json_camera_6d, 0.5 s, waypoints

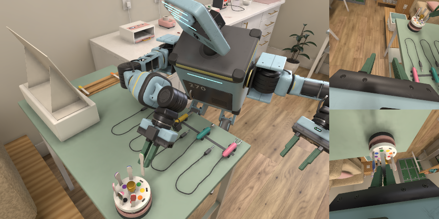R -62 160 653, -41 91 4, 81 38 -43, 11. L 379 148 631, -63 78 8, -56 -52 64, 47. Base. Camera 685, 0 -77 -63
{"right": {"position": [-0.062, 0.160, 0.653], "rotation": [0.413, 0.144, 0.900, 0.815, 0.383, -0.435], "gripper": 0.011}, "left": {"position": [0.379, 0.148, 0.631], "rotation": [-0.539, -0.355, -0.764, -0.564, -0.522, 0.640], "gripper": 0.047}, "base": [0.000, 0.000, 0.000]}

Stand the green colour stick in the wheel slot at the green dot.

{"right": {"position": [-0.068, 0.175, 0.658], "rotation": [0.416, 0.144, 0.898, 0.816, 0.378, -0.438], "gripper": 0.000}, "left": {"position": [0.379, 0.148, 0.631], "rotation": [-0.539, -0.355, -0.764, -0.563, -0.522, 0.640], "gripper": 0.047}, "base": [0.000, 0.000, 0.000]}
